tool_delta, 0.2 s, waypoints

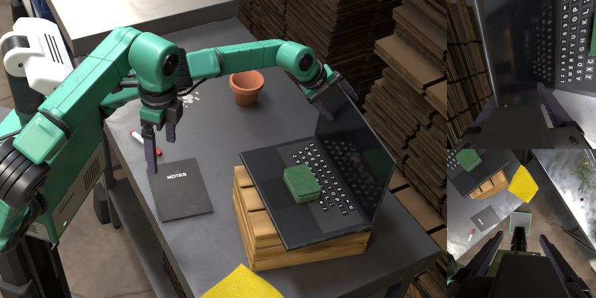R -98 842 807, 0 100 0, -32 0 -95, 80. L 323 996 1127, 60 77 19, -73 63 -25, 68. Camera 1328, 2 72 70, 100 -3 0

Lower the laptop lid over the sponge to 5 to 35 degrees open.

R499501500500500500500 L502521487507502501491
